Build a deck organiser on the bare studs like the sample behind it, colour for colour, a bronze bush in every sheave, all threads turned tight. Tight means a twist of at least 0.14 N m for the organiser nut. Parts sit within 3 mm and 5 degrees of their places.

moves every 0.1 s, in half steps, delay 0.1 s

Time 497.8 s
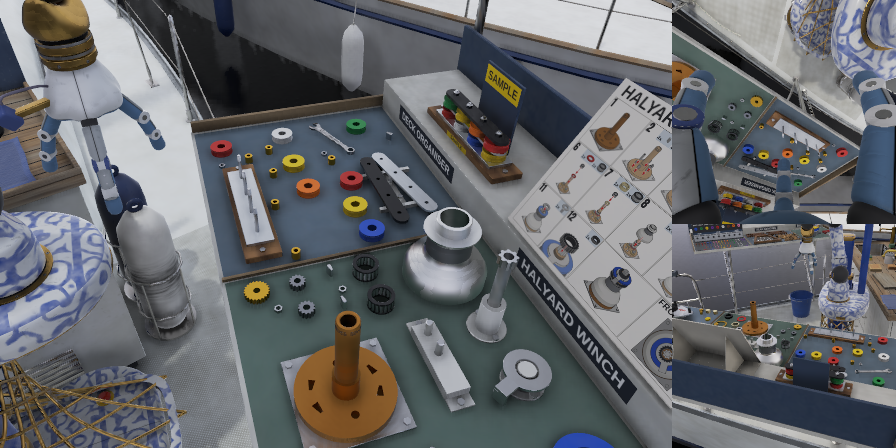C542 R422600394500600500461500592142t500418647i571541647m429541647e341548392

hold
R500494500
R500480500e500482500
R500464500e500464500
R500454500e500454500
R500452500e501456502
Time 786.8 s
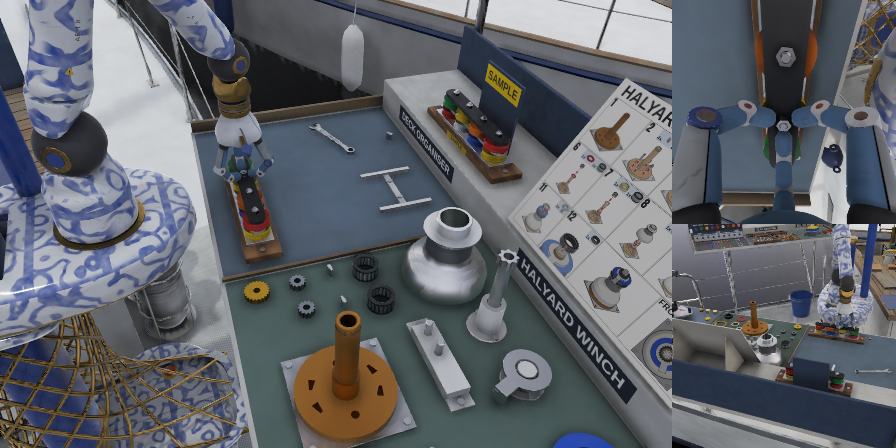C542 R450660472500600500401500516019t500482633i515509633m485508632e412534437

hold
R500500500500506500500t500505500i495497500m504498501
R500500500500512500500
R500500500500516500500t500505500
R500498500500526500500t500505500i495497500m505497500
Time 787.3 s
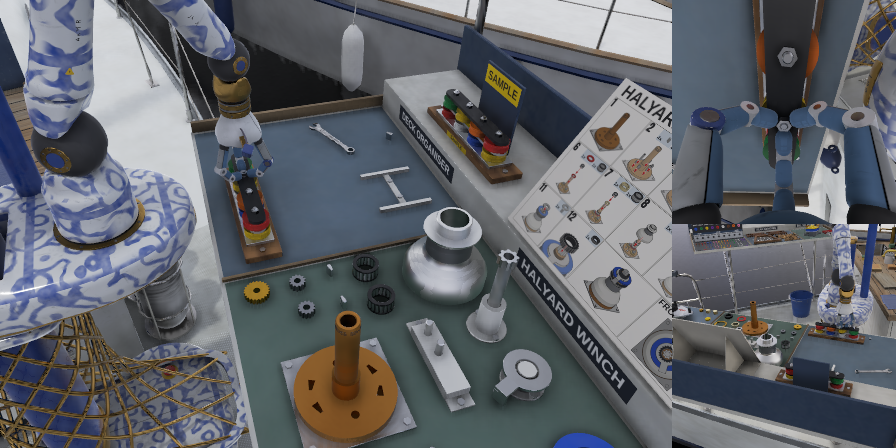C542 R450660472500600500402500519013t500485633i512507633m487507633e412534437

R500498500500560500500t500500499i498499499m502499499
R500500500500594500500t500504497i493496495m506496495
R500502500500612500500t500507493i488494489m511493490
R500500500500618500500t500510492i485492487m514491487
R500498500500618500500m513492489
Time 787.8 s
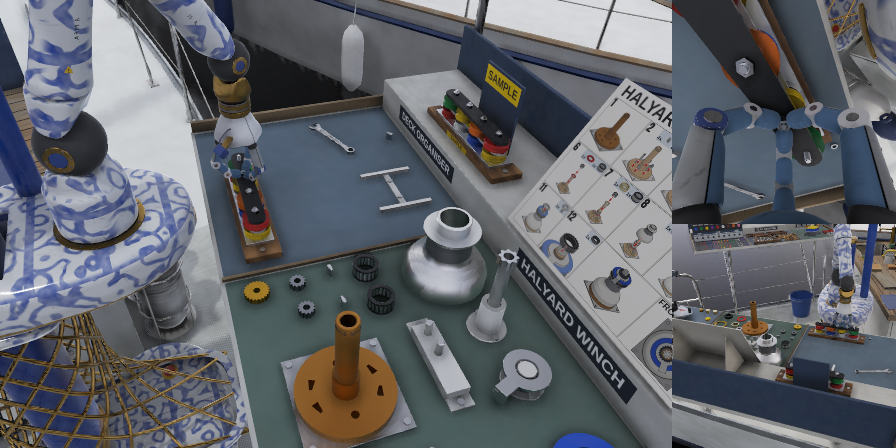C542 R450660472500600500433500574009t500487632i511505633m490506632e411534438

R500498500500616500500t500509495i486493490
R500498500500616500500
R500498500500616500500
R499498498500618500500t500509494
R499498498500616500500
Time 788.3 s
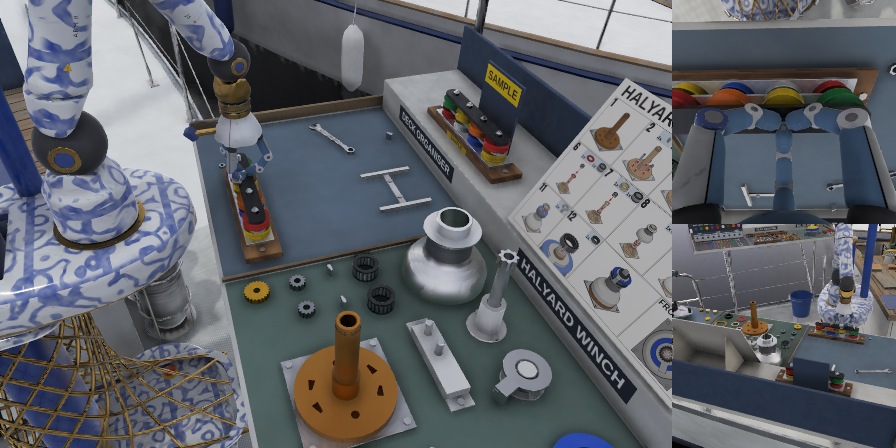C542 R450660472500600500544500590007t500488632i510505632m490506632e410534441

R500498500500616500500
R500498500500618500500
R500498500500618500500
R499498498500616500500
R499498498499616498500
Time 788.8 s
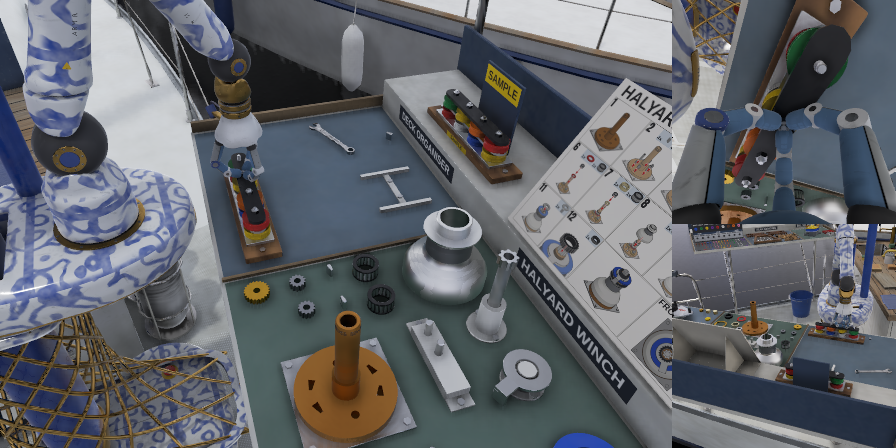C542 R450660472499600500599501514007t500488632i510505632m490506632e409534442

R500498500499616498500
R500498500500616500500
R500498500500618500500
R498498501500618500500
R498498501500616500500
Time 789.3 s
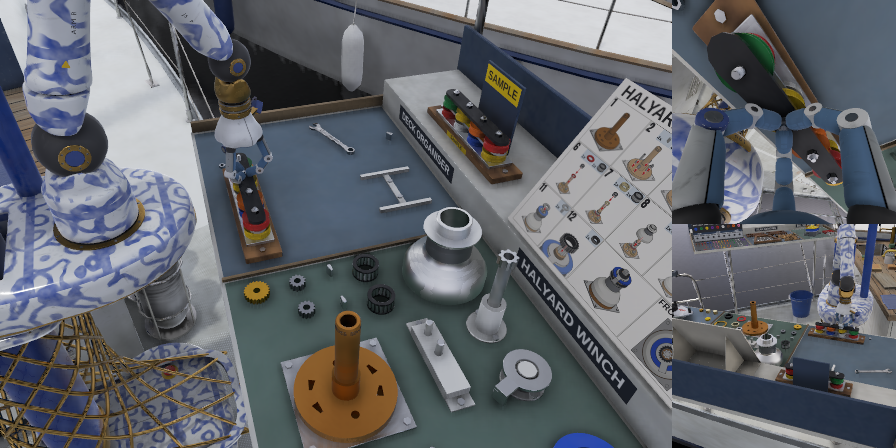C542 R450660472500600499559500419007t500488632i510505632m490506632e408534444

R500498500500616500500
R500498500499616498500
R500498500499616498500
R500498500500610500500
R500498500500570500500
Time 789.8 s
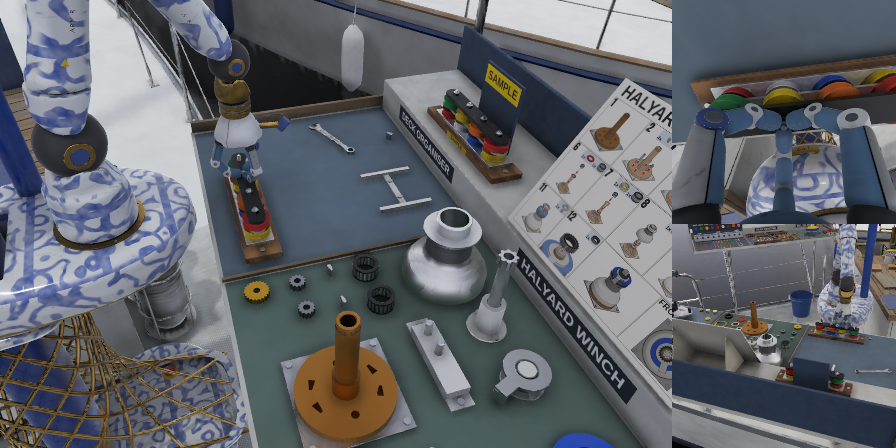C542 R450660472500600500456500410007t500488632i510505632m490506632e407534445

hold
Rt500507495i488494491m510493492
Rt500505496i490495493m508494494
R500498500500500500500
Rt500506496
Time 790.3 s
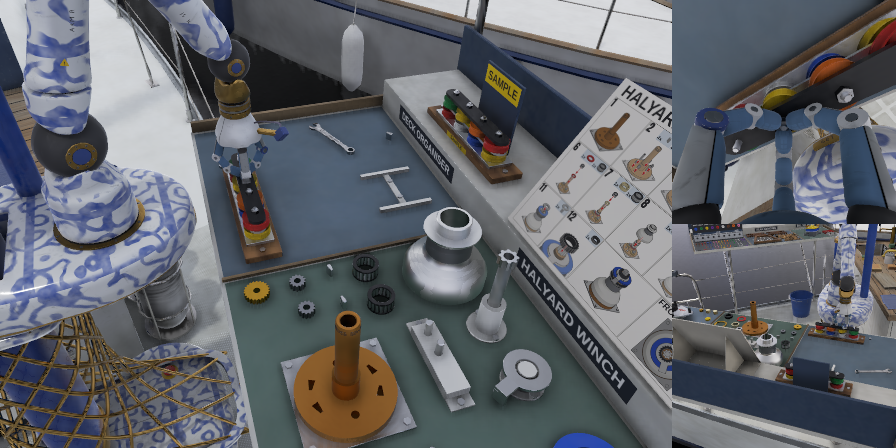C542 R450660472500600500431500428008t500488632i510506632m490506632e407534445

R500498500500496500500t500503498i495497497m505497497
R500498500500490500500t500501500i499500500m501500500
R500498500500484500500t500499500i501500500m500501500
R500500500500478500500t500498499i501501499m499501499
R500500500500454500500t500498499i502501499m499501499
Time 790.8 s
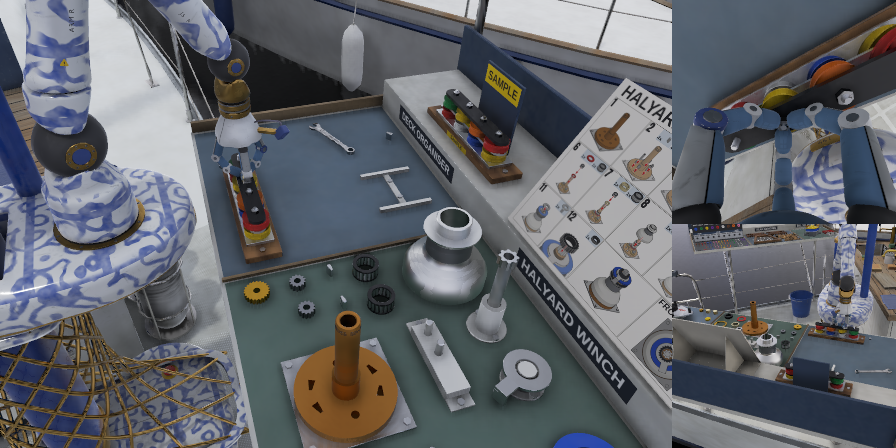C542 R450660472500600500436500423010t500487632i511506633m488506633e407534445

R500500500500418500500t500497500i502501499m498501499
R500500500500394500500t500497500i503501499m497502499
R500500500500384500500i503501500m497502500
R500500500500384500500t500499500m498501500
R500498500500384500500
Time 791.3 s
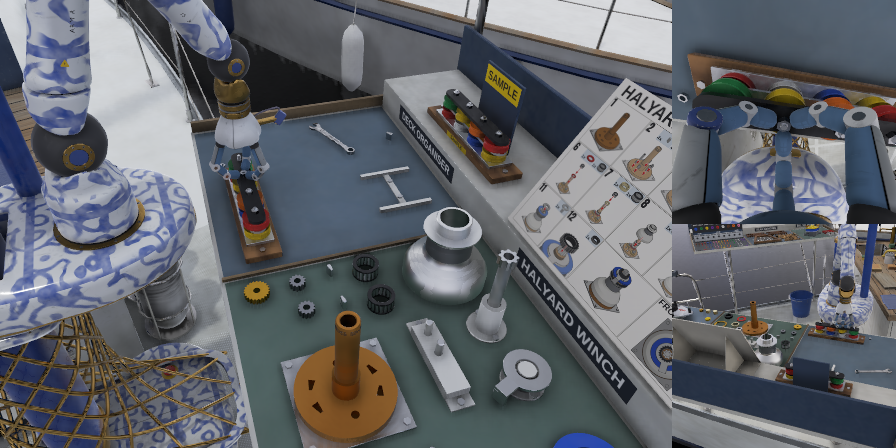C542 R450660472500600500506500400017t500483632i514508632m485508632e407534444

R500498500500384500500
R500500500500384500500
R500500500500384500500
R500500500500384500500
R500500500500384500500
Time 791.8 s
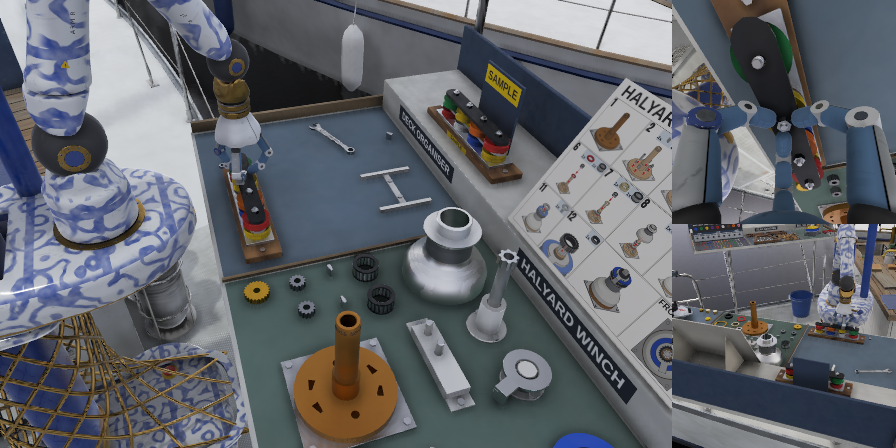C542 R450660472500600500591500458019t500483632i515508632m485508632e408534443

R500500500498384501500
R500500500498384501500e508500489
R500500500500384500500t500500501m500501501
R499498498500384500500
R500498500500384500500
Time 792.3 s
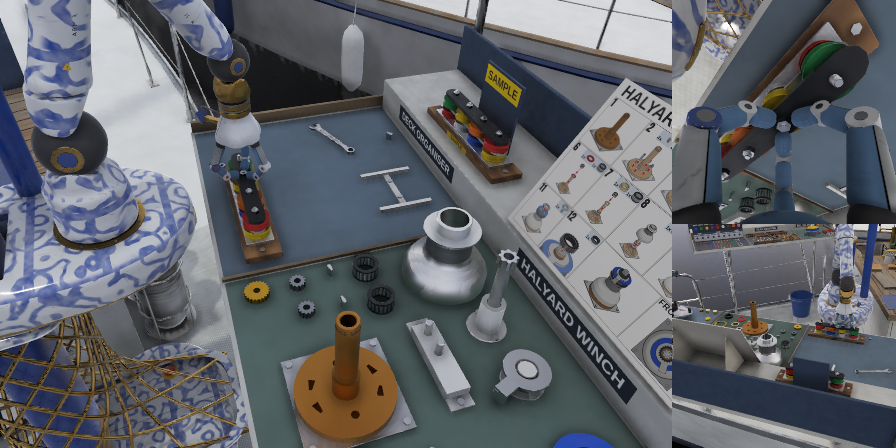C542 R450660472500600500580500560019t500482632i515508632m485508632e410534441

R500500500500384500500
R500500500500384500500
R500500500500384500500
R500500500500384500500
R500500500500384500500
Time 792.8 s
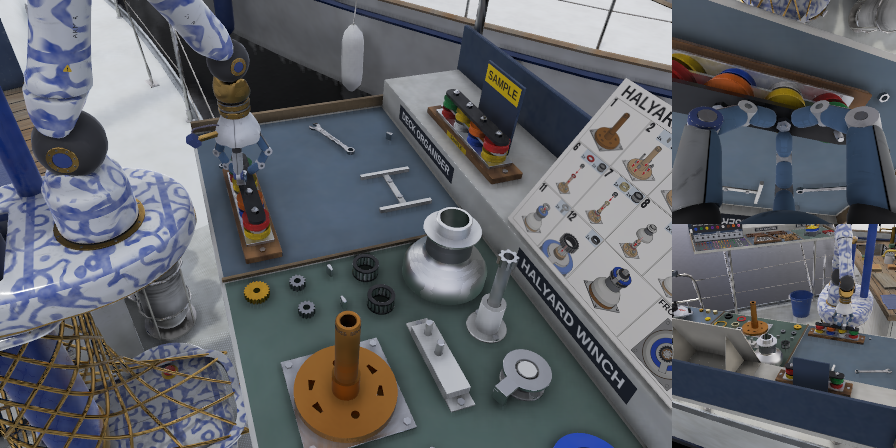C542 R450660472500600500485500599020t500482633i515508632m484509633e410534439

R500500500500384500500
R500500500500386500500
R502500499500384500500
R500498500500410500500
R500498500500456500500
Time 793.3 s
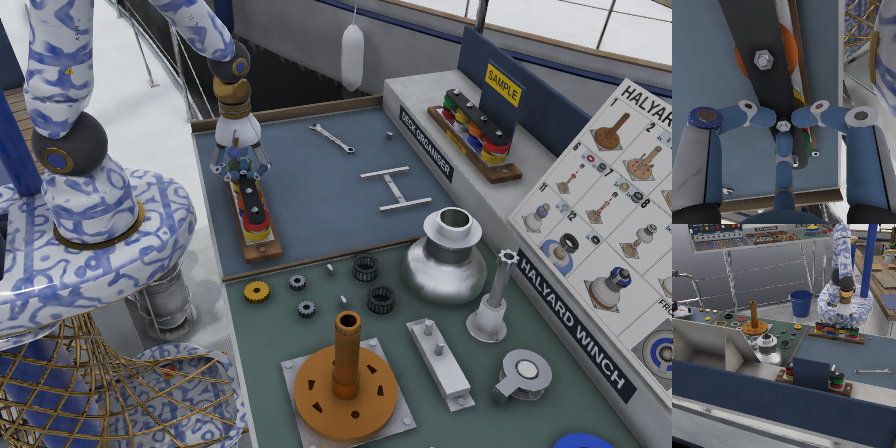C542 R450660472499600500406499534020t500482633i515508632m484509633e412534437

hold
hold
R500500500500506500500t500503500i498499500m503498500
R500500500500512500500t500505500i496498500m505497500
R500500500500518500500t500505500
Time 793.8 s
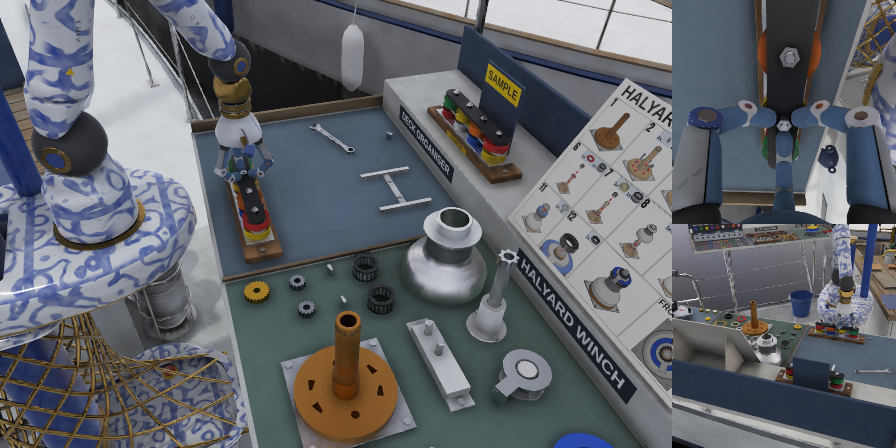C542 R450660472499600500401499516019t500483633i515508632m485509633e412535437

R500500500500526500500t500505500i496498500m505497500
R499500498500558500500t500499500i496498500m505497500
R499500498500596500500t500502498i497499498m503498497
R500500500500614500500t500506495i492496494m508495493
R500500500500616500500t500511493i488494490m513492488
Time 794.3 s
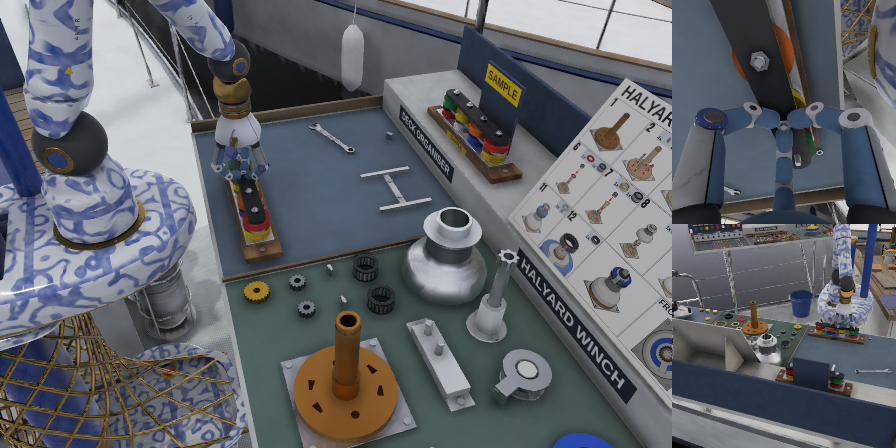C542 R450660472500600500419499558010t500486633i511506633m489507634e411534438

R500500500500616500500t500511493i487493489m514492488
R500498500500616500500m513492489
R500498500500616500500t500509494i488493491
R500498500500618500500
R500498500500618500500
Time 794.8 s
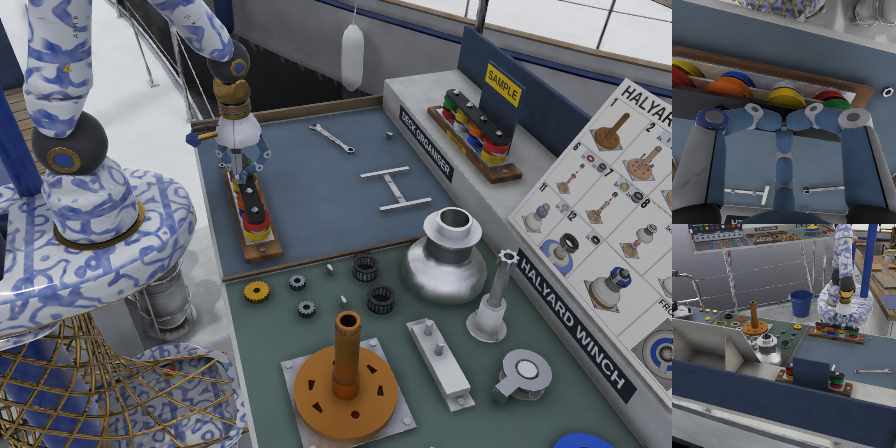C542 R450661472500600500513500599007t500488632i510506631m490506632e410534440

R500498500500616500500
R500498500500616500500
R500498500500618500500
R500498500500618500500
R500498500500616500500
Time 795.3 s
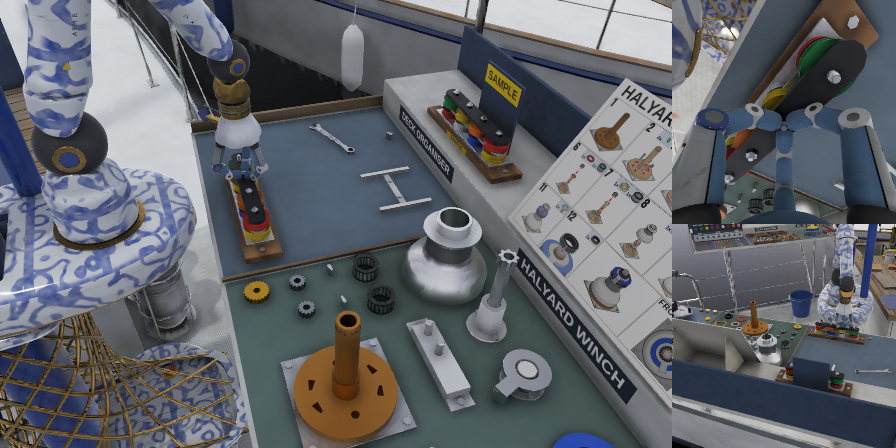C542 R450661472500600500594500535007t500488632i510505631m490506632e409534442

R500498500502616499500
R500498500502618499500
R500498500500618500500
R500498500500616500500
R500498500500616500500
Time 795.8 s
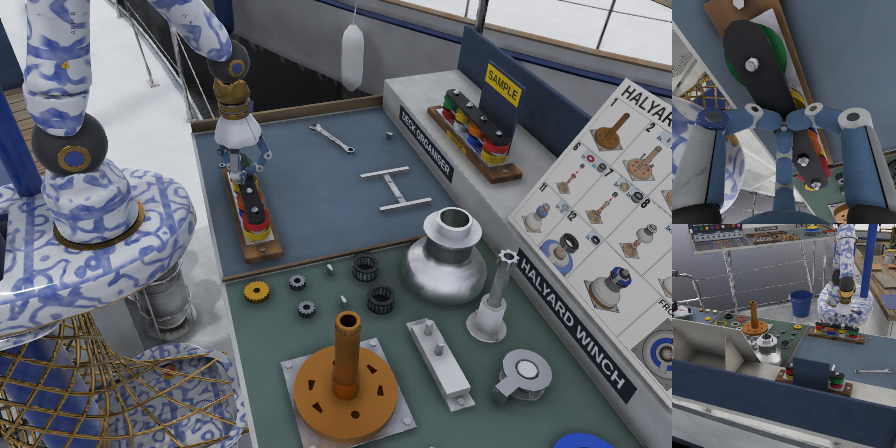C542 R450661472500600500575500433008t500488632i510505631m490506632e408534443

R500498500500616500500
R500498500500618500500
R500498500500618500500
R500498500500616500500
R500498500500608500500
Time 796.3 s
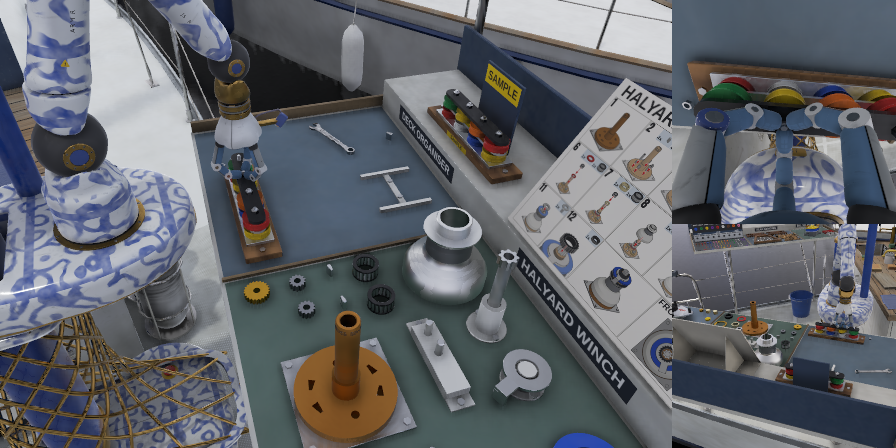C542 R450661472500600500476500403008t500488632i510505632m490506632e407534445

R500498500500568500500
R500498500500526500500i488494491m512491490
hold
hold
hold
